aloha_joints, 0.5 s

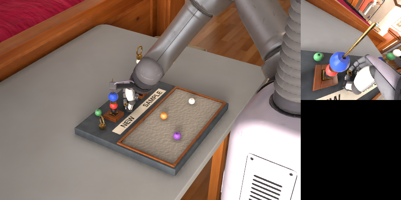R joints 128 33 12 107 53 38 -40, 536 -259 20, 14 13 -98, 71 -71 0, 6, tips 14 24 90, 15 48 92, 5 36 62, -8 34 55. Torso joints 625. Base. Camera -45 527 713, 44 -70 -57, -84 -54 1
[2.236, 0.574, 0.212, 1.874, 0.924, 0.667, -0.693, 0.07, 0.014, 0.024, 0.090, 0.015, 0.048, 0.092, 0.005, 0.036, 0.062, -0.008, 0.034, 0.055, 0.625, 0.000, 0.000, 0.000]

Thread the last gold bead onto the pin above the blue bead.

[2.297, 0.562, 0.196, 1.898, 0.981, 0.661, -0.734, 0.00, 0.015, 0.028, 0.088, 0.016, 0.045, 0.090, 0.006, 0.036, 0.056, -0.008, 0.034, 0.051, 0.625, 0.000, 0.000, 0.000]
